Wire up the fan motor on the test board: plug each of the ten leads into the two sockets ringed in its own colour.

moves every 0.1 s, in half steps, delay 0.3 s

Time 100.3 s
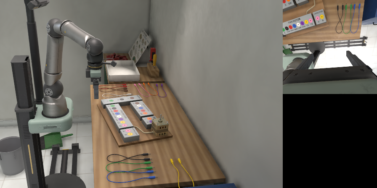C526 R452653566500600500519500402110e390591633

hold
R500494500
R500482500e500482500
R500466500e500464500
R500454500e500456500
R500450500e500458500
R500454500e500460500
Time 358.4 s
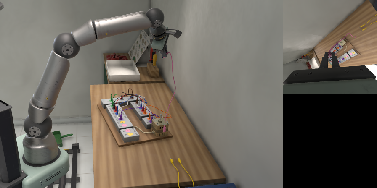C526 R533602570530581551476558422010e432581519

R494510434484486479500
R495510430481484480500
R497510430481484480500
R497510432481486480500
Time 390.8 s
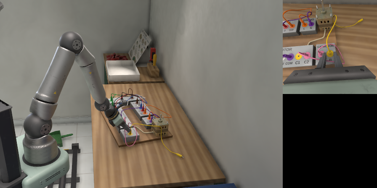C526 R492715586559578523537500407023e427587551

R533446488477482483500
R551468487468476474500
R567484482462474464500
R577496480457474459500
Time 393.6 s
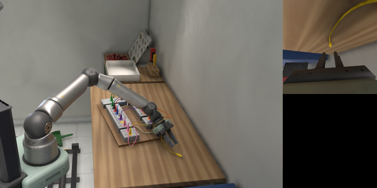C526 R555722562560565453562500578026e439646597

R519536485502500502500
R524546482504500503500
R523546484
R519542487502500502500
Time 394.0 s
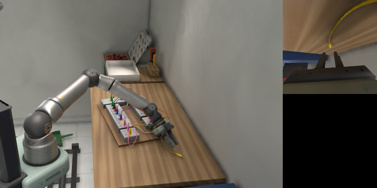C526 R556724562559565453562500578026e440647596

R512530492
R507518495
hold
hold
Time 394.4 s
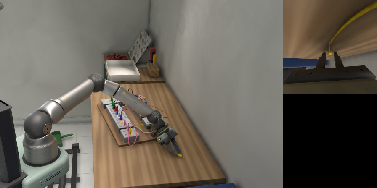C526 R561734558558567453562500578026e448653593

R505512497500500500474
hold
hold
R503514496
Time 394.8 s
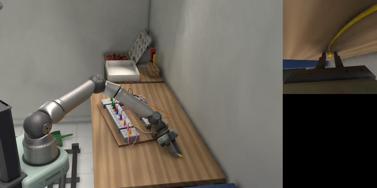C526 R562735558558567454562500578026e448653593

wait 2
R503502496
R500486498502500500500
R492464500509504498500
R478444506516508493500e475450503
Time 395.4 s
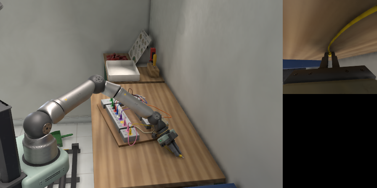C526 R562735558559566454562500578011e448654593

R463434513525516488500
R448430519534522484500
R433430520545526480500
R425438522551532479500
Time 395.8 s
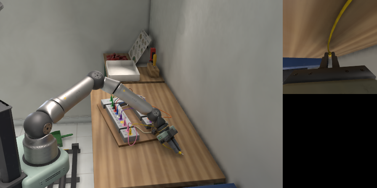C526 R561730558559568456564495577011e445646593

R422440526553534479500
R419440527554536482500
R420442526556536486500
R422442526557536488500
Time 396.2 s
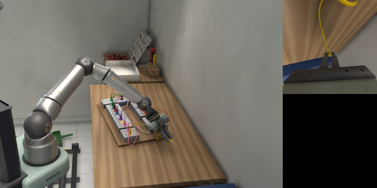C526 R546713563562572467574461555011e431627592

R421444528557536490500e420432460
R423448532556536492500
R426462545556536494500
R431476554556538496500
